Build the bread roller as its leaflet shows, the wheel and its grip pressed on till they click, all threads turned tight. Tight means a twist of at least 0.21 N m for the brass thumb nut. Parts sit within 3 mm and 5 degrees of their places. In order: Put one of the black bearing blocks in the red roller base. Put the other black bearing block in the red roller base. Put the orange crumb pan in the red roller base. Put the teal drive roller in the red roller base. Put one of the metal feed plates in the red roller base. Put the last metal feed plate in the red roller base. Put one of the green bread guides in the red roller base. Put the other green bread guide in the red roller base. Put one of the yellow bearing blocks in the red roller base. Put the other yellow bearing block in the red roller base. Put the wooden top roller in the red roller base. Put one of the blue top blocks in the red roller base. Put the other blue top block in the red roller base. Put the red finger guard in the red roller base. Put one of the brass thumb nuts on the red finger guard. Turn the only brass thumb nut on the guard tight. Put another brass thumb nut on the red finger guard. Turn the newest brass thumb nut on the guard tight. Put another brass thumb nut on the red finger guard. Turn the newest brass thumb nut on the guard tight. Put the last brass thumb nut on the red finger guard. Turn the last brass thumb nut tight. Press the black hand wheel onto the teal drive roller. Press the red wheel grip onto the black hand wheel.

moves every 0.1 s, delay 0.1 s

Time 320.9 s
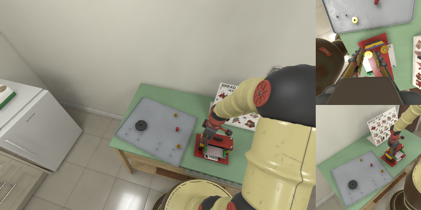C552 R567701344502600500554499584035e552544288

hold
hold
hold
hold
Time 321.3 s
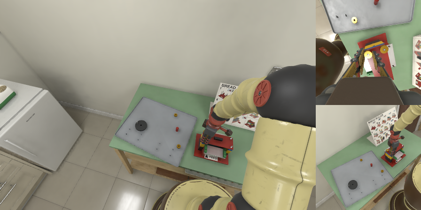C552 R567701344502600500554499584025e551544287

hold
hold
R500498498500503500500
R500498498500521500500
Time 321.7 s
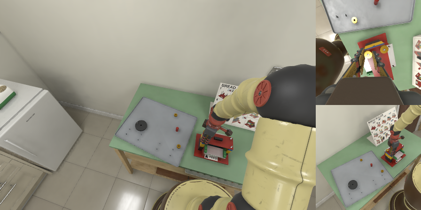C552 R567701344502600500554499584025e551544287

R500499498501541500500
R500499498501553500500
R499499498501556500500
R499499498501556500500
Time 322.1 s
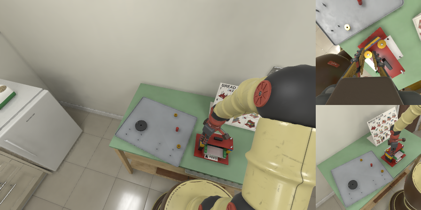C552 R567701344501600500590498543025e551544287

R499499498501556500500
R499499498501556500500
R499499498501556500500
R499499499501556500500
